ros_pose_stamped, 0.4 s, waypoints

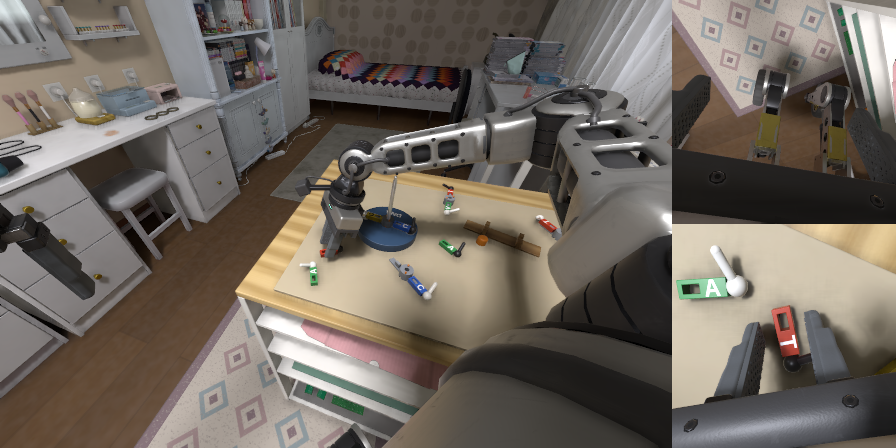R 439 -252 36, 9 28 -96, 95 -31 0, 33. L 378 142 228, 0 0 -100, 0 -100 0, 110. Base. Head -34 41. Camera 109 -48 441, 62 -43 -66, -57 -82 0
right_pose: {position: {x: 0.4390, y: -0.2516, z: 0.0357}, orientation: {x: -0.801, y: -0.579, z: -0.119, w: 0.089}}
right_gripper: {position: 0.0330}
left_pose: {position: {x: 0.3777, y: 0.1417, z: 0.2284}, orientation: {x: 1.000, y: 0.000, z: 0.000, w: 0.000}}
left_gripper: {position: 0.1100}
base: {forward: 0.0000, left: 0.0000, turn_left: 0.000}
head: {pan: -0.602, tilt: 0.722}

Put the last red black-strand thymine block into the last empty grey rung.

right_pose: {position: {x: 0.4392, y: -0.2514, z: 0.0247}, orientation: {x: -0.801, y: -0.580, z: -0.120, w: 0.088}}
base: {forward: -0.0003, left: 0.0000, turn_left: 0.000}
head: {pan: -0.600, tilt: 0.722}
